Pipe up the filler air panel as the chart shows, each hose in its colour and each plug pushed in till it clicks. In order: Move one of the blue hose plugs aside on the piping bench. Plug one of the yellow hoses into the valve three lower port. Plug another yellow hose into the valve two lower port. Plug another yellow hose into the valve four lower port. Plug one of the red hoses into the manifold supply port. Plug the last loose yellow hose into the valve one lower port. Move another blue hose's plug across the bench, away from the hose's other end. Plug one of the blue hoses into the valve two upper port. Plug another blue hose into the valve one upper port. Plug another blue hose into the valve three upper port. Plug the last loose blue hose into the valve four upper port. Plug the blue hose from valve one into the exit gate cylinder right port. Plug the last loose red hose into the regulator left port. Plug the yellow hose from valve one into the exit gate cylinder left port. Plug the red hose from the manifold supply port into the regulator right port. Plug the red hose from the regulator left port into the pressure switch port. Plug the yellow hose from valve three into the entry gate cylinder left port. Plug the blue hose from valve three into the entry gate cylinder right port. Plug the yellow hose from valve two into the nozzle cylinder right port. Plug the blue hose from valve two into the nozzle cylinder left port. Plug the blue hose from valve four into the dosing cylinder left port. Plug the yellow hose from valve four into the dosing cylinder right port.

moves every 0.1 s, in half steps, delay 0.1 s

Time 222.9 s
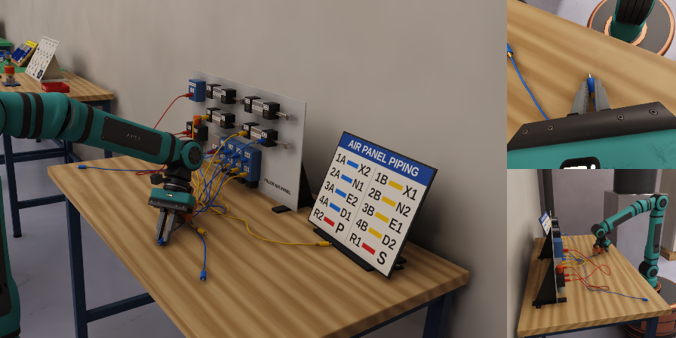C519 R448651546483584448405500530012

hold
R494480500502498499500
R486460502502494499500
R478432503502490499500
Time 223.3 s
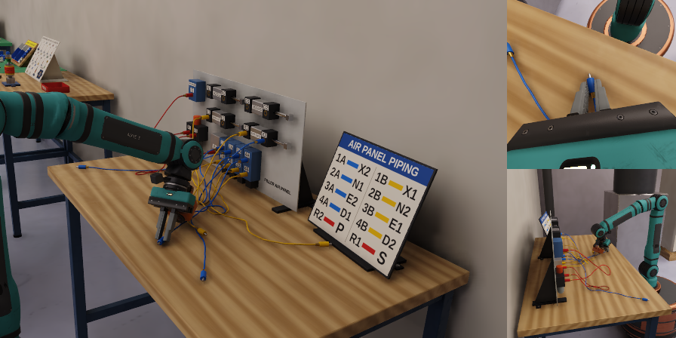C519 R448649546484584448405500530012

R475414506500486500500
R473404508500484500500
R471404509498482501500
R473408516498480500500
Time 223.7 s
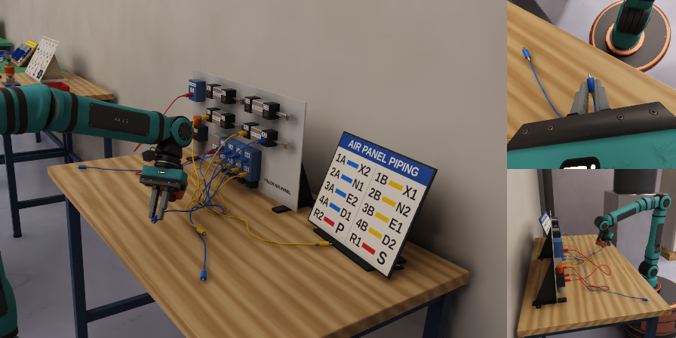C519 R443634548489584447402500521012

R475414527498474500500
R478424542500468500500
R482438554500462500500
R486450563500458500500
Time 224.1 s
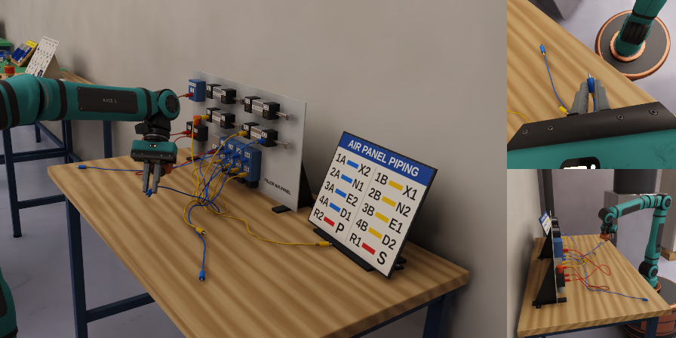C519 R439618554499584446400501503012

R488456568500456500500
R487458569500456500500
R488460569500456500500
R489460569500456500500
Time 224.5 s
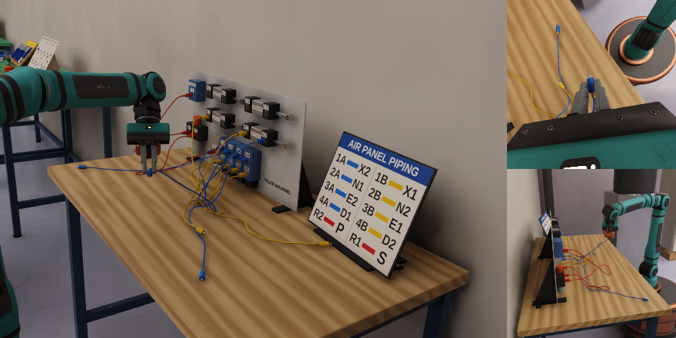C519 R437611565512584447402501478012

R489462570500456500500
R488460570500456500500
R488460569500456500500
R489460569500456500500
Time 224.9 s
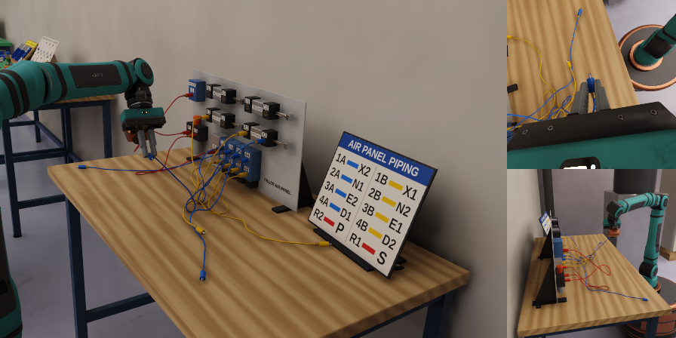C519 R435603580528584453414500448012

R490460570500456500500
R490460570502456501500
R489460567500456500500
R490460569501454499500
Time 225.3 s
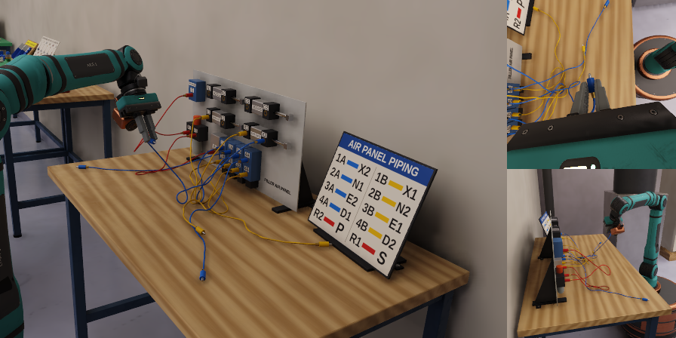C519 R433596594540584463432500426012

R493462572502454499500
R501466576500452500500
R511472578500450500500
R526482584500448500500
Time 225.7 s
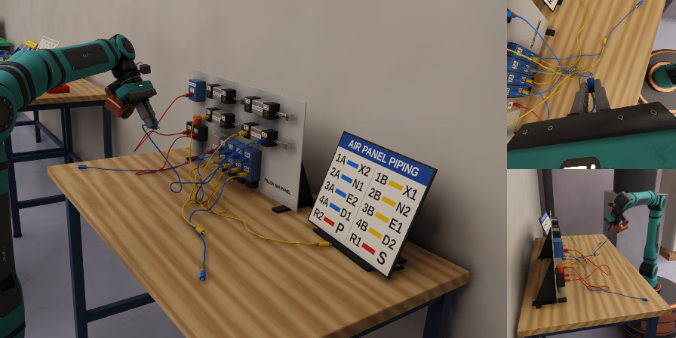C519 R432590608549584476457499410012

R538490586502448499500
R549496587502448499500
R554500588502448500500
R556500589502448500500
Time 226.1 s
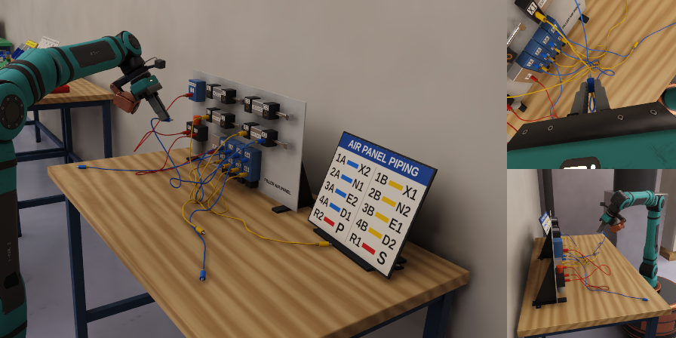C519 R439588625554584494489499401012

R554502589502448500500
R556502589502448500500
R555502588502448500500
R555500588502448498500
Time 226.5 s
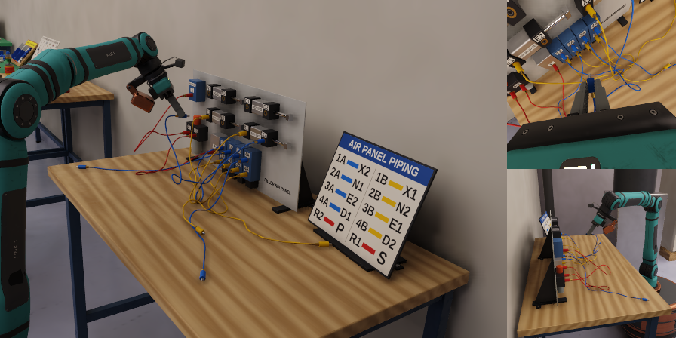C519 R450589642553584512523499403012

R554502583502450499500
R553512575503456499500
R553524567503464499500
R551544553501478498500
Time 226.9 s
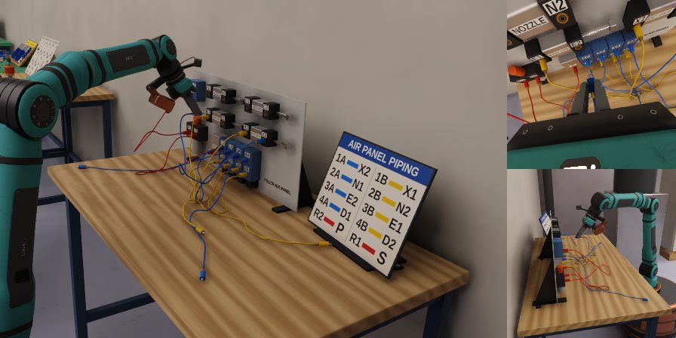C519 R460591657547584527551500414012

R547558541500490500500
R537558527
R529546518
R515524506
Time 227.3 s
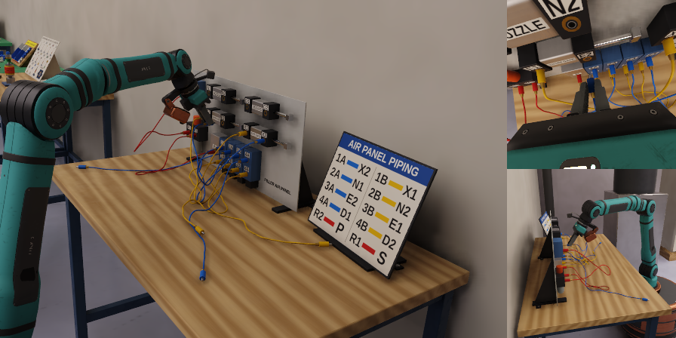C519 R468601665545584530557499418012

hold
hold
hold
hold
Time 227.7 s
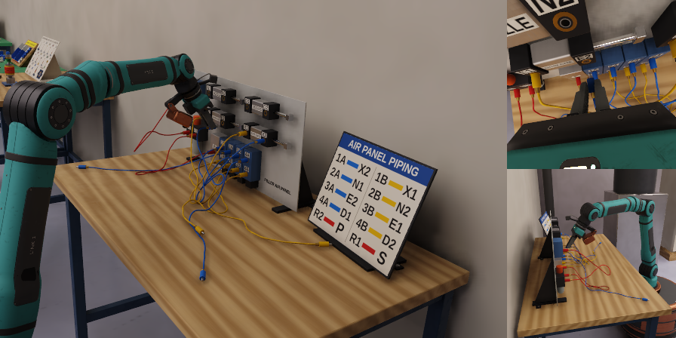C519 R470604666545584531557500418012

hold
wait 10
R504488501502500497500
R509482504505500496500
R513480506
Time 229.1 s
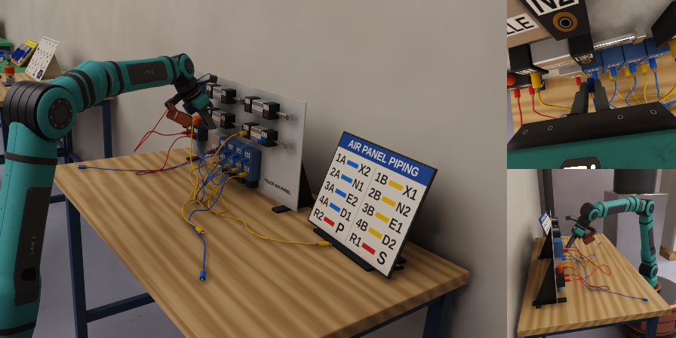C519 R470604666545584531557500418012

R513486506
R510492507
R509494504
R508496503
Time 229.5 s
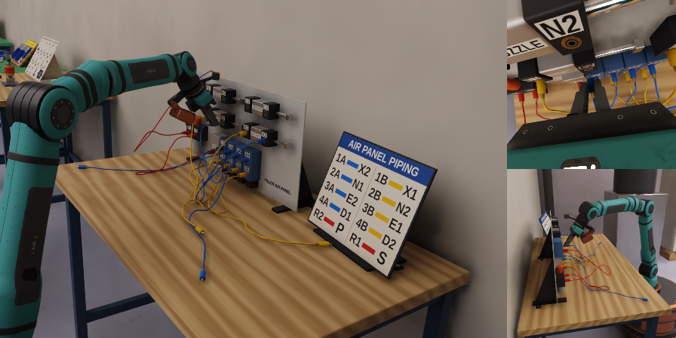C519 R472601668546583532557500418012

R508496503
R509496504
R511496505
R513498506
